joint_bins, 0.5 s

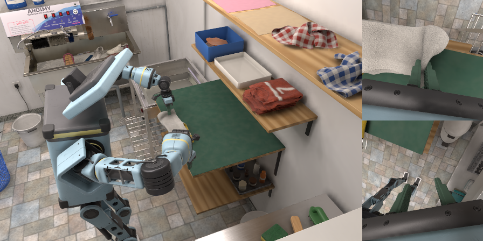R joints 128 47 -125 120 -79 58 30, 401 -194 1054, 9 18 -98, 58 -81 -9, 50. L joints 88 58 -97 85 94 -69 -157, 480 379 917, 0 -15 -99, 3 99 -15, 9. Torso joints 512. Base. Camera 147 -1102 2092, 21 74 -64, 95 -31 -5

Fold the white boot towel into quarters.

129 128 128 128 128 128 128 117 151 119 121 150 120 110 163 13 127 128 128 128
